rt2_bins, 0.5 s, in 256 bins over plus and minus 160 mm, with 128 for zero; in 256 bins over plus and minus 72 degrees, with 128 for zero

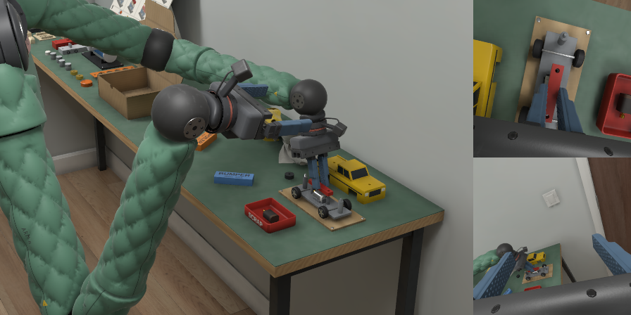R 537 -465 441, 92 33 -20, 29 -93 -21, 110. L 803 -71 63, 6 -29 -95, -98 -21 0, 15. Base. Camera 71 -1605 935, 29 85 -43, 95 -32 0

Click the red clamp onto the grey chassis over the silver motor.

0 127 128 128 128 128 128 0 128 128 116 128 128 128 255 128 128 128
